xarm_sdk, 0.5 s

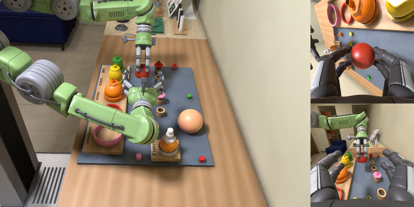R 530 -79 1061, 1 100 -1, 100 -1 0, 98, tips 18 -57 147, 18 57 146, -18 57 147, -18 -56 146. L 529 75 990, 0 -61 -79, 0 79 -61, 48, tips 19 33 146, 18 -32 146, -18 -32 146, -18 33 146. Base. Camera 519 -843 1604, 6 76 -65, 100 -3 6
right.set_servo_cartesian([530.0, -79.4, 1060.9, 173.6, -89.7, 96.1])
right.set_gripper_position(661)
right.move_thumb(18.4, -57.0, 146.7)
right.move_index(18.4, 57.0, 146.5)
right.move_middle(-18.4, 56.9, 146.7)
right.move_ring(-18.4, -56.5, 146.3)
left.set_servo_cartesian([528.8, 75.3, 990.1, -142.1, -0.2, 179.9])
left.set_gripper_position(325)
left.move_thumb(19.1, 32.7, 146.1)
left.move_index(18.4, -31.6, 146.1)
left.move_middle(-18.4, -32.2, 146.1)
left.move_ring(-18.4, 33.0, 146.3)
base.move(0.0, 0.0, 0.0)

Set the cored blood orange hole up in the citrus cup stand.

right.set_servo_cartesian([529.9, -79.4, 1060.9, 166.3, -89.7, 103.4])
right.move_thumb(18.9, -57.1, 146.6)
right.move_index(18.4, 58.1, 146.2)
right.move_middle(-18.4, 56.5, 146.7)
right.move_ring(-18.4, -56.5, 146.2)
left.set_servo_cartesian([529.9, 40.4, 1026.2, -116.1, 0.0, 179.9])
left.set_gripper_position(225)
left.move_thumb(18.9, 20.6, 143.4)
left.move_index(18.4, -12.7, 141.5)
left.move_middle(-18.4, -14.0, 141.2)
left.move_ring(-18.4, 12.6, 141.6)
